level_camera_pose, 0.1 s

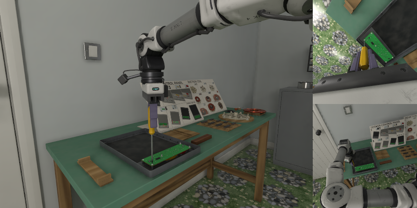R -13 139 513, 0 100 1, -20 -1 98, 19. Base. Camera 299, 0 16 99, 100 2 0
R497535378500600501480499598019 B500500500

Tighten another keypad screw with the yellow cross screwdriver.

R496535379500600501432500573009
